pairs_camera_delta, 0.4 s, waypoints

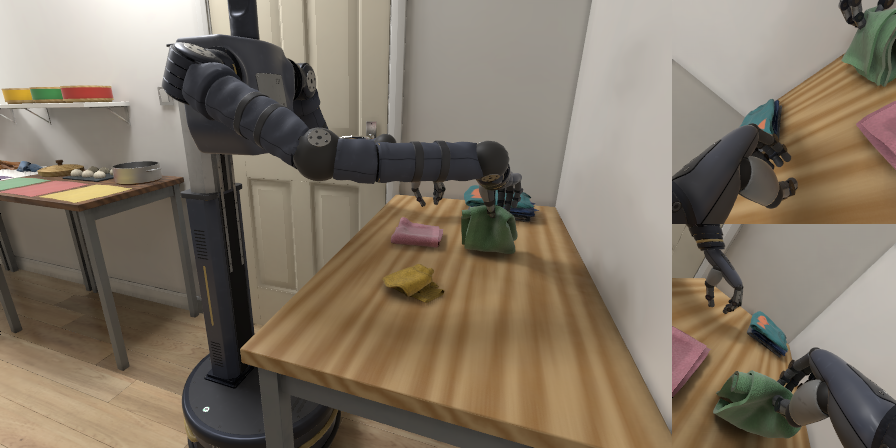R 369 -33 871, 28 77 57, 46 -63 63, 9, tips 16 36 123, 21 60 125, 4 61 125, -13 55 122, -28 57 109. L 292 -71 1164, 22 93 28, -96 16 23, 23, tips 15 -28 124, 21 -66 125, 4 -66 125, -12 -67 121, -27 -69 109. Base. Camera 1172, -2 -95 -32

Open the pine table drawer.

R: position x=-9 y=-22 z=-14 rotation rx=+1.5 ry=-1.6 rz=+0.9 grip=-9 thumb thumb_x=+0 thumb_y=+5 thumb_z=-2 index index_x=-1 index_y=-5 index_z=-2 middle middle_x=+0 middle_y=-3 middle_z=-1 ring ring_x=+0 ring_y=+0 ring_z=+0 little little_x=+0 little_y=+0 little_z=+0 | L: thumb thumb_x=+0 thumb_y=+0 thumb_z=+0 index index_x=+0 index_y=+0 index_z=+0 middle middle_x=+0 middle_y=+0 middle_z=+0 ring ring_x=+0 ring_y=+0 ring_z=+0 little little_x=+0 little_y=+0 little_z=+0 | base forward=+0 left=+0 turn_left=+0.0
